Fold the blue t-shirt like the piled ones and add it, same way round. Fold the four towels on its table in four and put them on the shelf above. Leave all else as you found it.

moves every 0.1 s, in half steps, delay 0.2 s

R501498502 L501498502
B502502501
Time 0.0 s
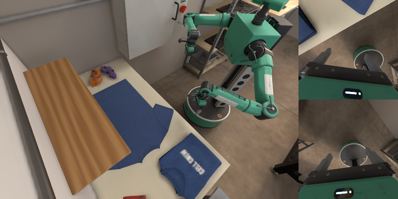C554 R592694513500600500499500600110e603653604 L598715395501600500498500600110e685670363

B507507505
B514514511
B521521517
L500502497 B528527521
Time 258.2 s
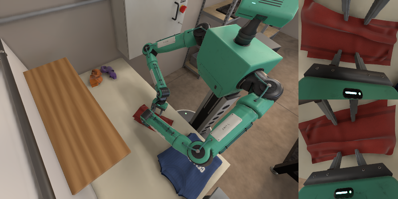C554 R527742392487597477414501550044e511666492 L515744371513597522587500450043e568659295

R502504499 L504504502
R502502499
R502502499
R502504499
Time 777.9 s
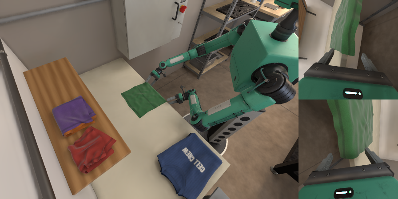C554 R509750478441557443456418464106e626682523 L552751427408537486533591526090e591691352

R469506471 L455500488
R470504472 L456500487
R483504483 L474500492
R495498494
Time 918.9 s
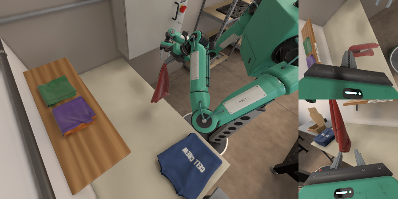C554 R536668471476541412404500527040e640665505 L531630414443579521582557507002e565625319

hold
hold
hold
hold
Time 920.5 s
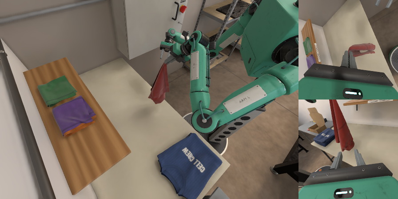C554 R536668471476541412404500527040e640665505 L531630414443579521582557507002e565625319

hold
hold
hold
hold
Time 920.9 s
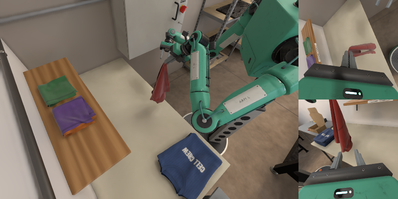C554 R536668471476541412404500527040e640665505 L531630414443579521582557507002e565625319

hold
hold
hold
hold
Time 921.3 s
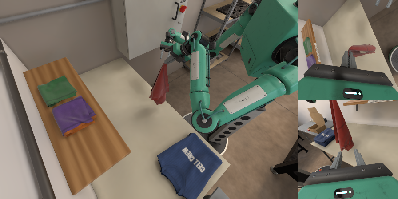C554 R536668471476541412404500527040e640665505 L531630414443579521582557507002e565625319

hold
hold
hold
hold
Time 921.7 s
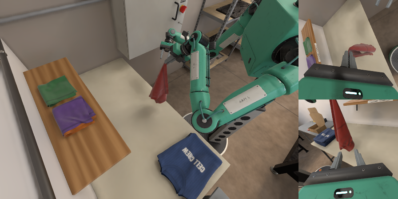C554 R536668471476541412404500527040e640665505 L531630414443579521582557507002e565625319

hold
hold
hold
hold
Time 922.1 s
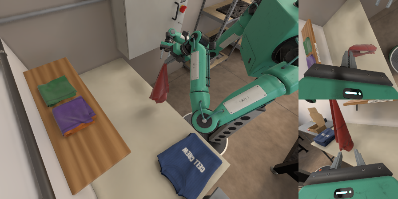C554 R536668471476541412404500527040e640665505 L531630414443579521582557507002e565625319

hold
hold
hold
hold
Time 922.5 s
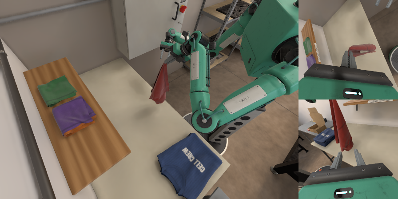C554 R536668471476541412404500527040e640665505 L531630414443579521582557507002e565625319

hold
hold
hold
hold
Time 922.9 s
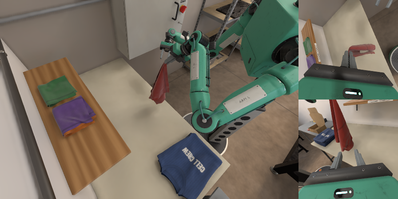C554 R536668471476541412404500527040e640665505 L531630414443579521582557507002e565625319

hold
hold
hold
hold
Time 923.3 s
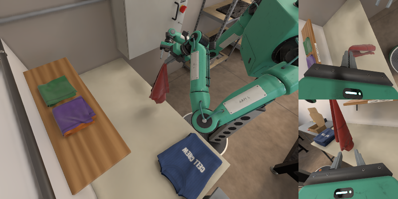C554 R536668471476541412404500527040e640665505 L531630414443579521582557507002e565625319

hold
hold
hold
hold
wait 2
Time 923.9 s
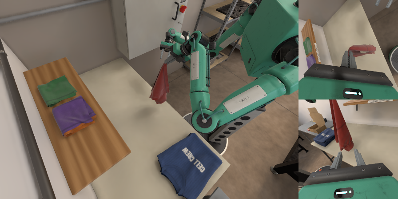C554 R536668471476541412404500527040e640665505 L531630414443579521582557507002e565625319

hold
hold
hold
hold
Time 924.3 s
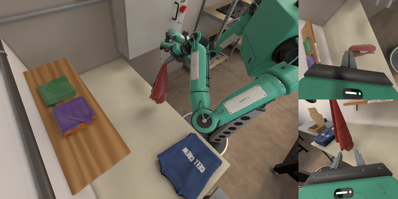C554 R536668471476541412404500527040e640665505 L531630414443579521582557507002e565625319

hold
hold
hold
hold
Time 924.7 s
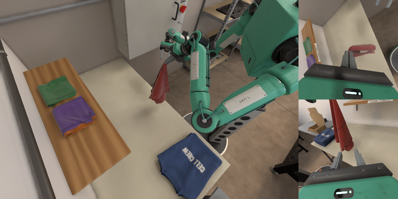C554 R536668471476541412404500527040e640665505 L531630414443579521582557507002e565625319

hold
hold
hold
hold
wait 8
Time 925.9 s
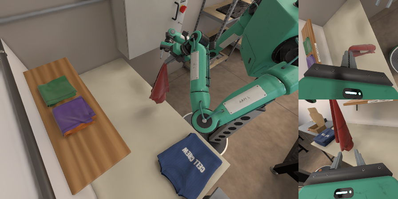C554 R536668471476541412404500527040e640665505 L531630414443579521582557507002e565625319

hold
hold
hold
hold
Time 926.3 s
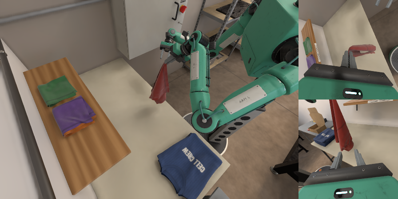C554 R536668471476541412404500527040e640665505 L531630414443579521582557507002e565625319

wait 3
R496528491496500501500
R487558482492502503500
R484570475491502504500
R483564470491502504500
R481560464491502501500
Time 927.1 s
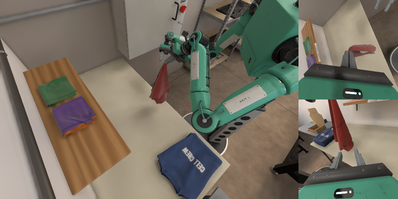C554 R534676469475537411404500527040e640666501 L531630414443579521582557507002e565625319

R481558460491502501500
R479552454491504504500
R480548448491504504500
R479540441492502503500
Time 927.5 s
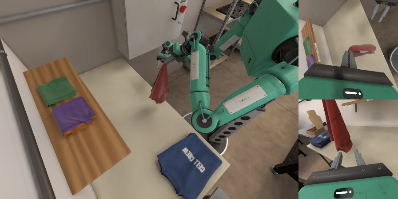C554 R530689461473530408404500528040e637667493 L531630414443579521582557507002e565625319

R482534437494502502500
R482528431494502502500
R485522435494502502500
R491510460
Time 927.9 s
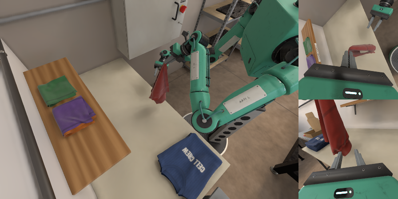C554 R525698448471523407405500530040e632667485 L531630414443579521582557507002e565625319

R499502488
hold
hold
hold
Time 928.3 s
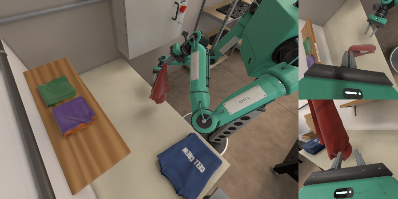C554 R523700441470521407405500530040e631666482 L531630414443579521582557507002e565625319

hold
hold
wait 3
L503496498500512500500
L502496496499526498500
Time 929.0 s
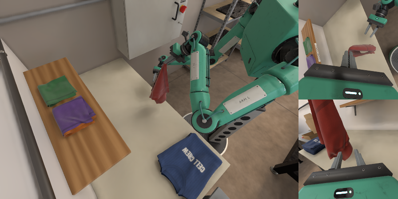C554 R523700441470521407405500530040e631666482 L531630414443579521582557507002e565625319

L501498494499532498500
L500498497499532498500
L500498497497530500500
L500496497497530500500
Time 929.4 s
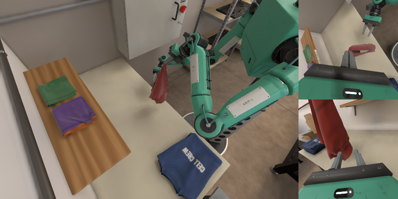C554 R523700441470521407405500530040e631666482 L531630413449580532582556490002e567622311

L500496497498532497500
L502496496498532497500
L502496496499530498500
L500498497497530500500
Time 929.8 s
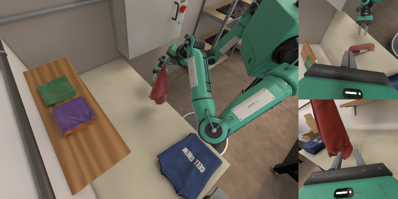C554 R523700441470521407405500530040e631666482 L530630413458581540579555472002e568620307

L500498497497530500500
L500498497497530500500
L500496497497530500500
L502496496497530500500
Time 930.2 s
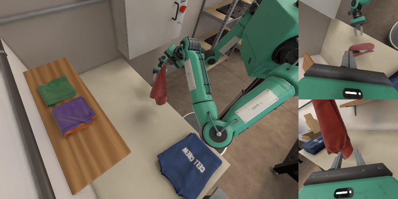C554 R523700441470521407405500530040e631666482 L530630412469583547570553452002e569616302

L502496496497530500500
L500498497497532500500
L500498497497532500500
L502498499497530500500
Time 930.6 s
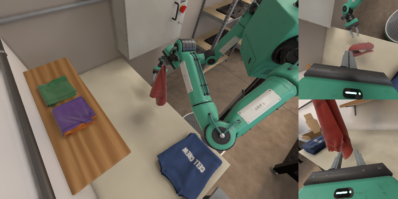C554 R523700441470521407405500530040e631666482 L530630411481584551557552436002e569614300

L500498497497530500500
L503496498497530500500
L503496498497530500500
L500498497496530501500
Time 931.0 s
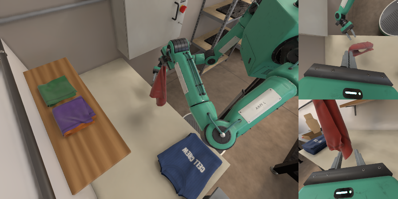C554 R523700441470521407405500530040e631666482 L529630410492585553543551425002e568612300

L500498497497532502500
L500498497498530501500
L500496497497530500500
L502496496496530501500
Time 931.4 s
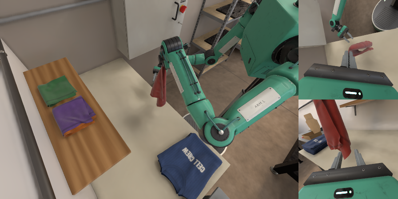C554 R523700441470521407405500530040e631666482 L529629409505586551523549416002e566611302

L503498498497530502500
L502498499497530502500
L500496497497530502500
L500496497498530501500
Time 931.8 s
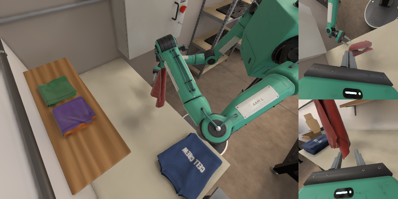C554 R523700441470521407405500530040e631666482 L529629408515587547502547412002e563609305

L500498497498530501500
L502498496497532502500
L502498496498530504500
L503498498498530504500
